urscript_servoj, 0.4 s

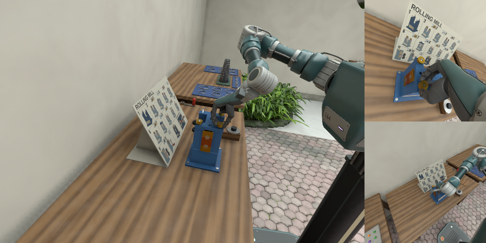R joints 107 34 -108 131 -114 97 -51, 441 -75 983, 0 1 -100, 84 -55 0, 17, tips 13 30 124, 25 61 126, 6 63 125, -10 43 56, -22 42 51. Torso joints 684. Base. Camera 533 618 1362, 7 -87 -49, -99 -12 8
servoj([1.8646, 0.5912, -1.8876, 2.2825, -1.9919, 1.7012, -0.8838])
rq_move(210)
set_thumb([0.013, 0.030, 0.124])
set_index([0.025, 0.061, 0.126])
set_middle([0.006, 0.063, 0.125])
set_ring([-0.010, 0.043, 0.056])
set_little([-0.022, 0.042, 0.051])
set_torso([0.684])
set_base([0.000, 0.000, 0.0000])

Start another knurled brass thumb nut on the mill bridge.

servoj([1.9970, 0.3264, -2.0436, 1.9552, -1.4201, 1.7668, -0.2023])
rq_move(251)
set_thumb([0.019, 0.053, 0.116])
set_index([0.022, 0.048, 0.121])
set_middle([0.006, 0.050, 0.120])
set_ring([-0.010, 0.043, 0.055])
set_little([-0.021, 0.042, 0.050])
set_base([0.000, 0.000, 0.0001])
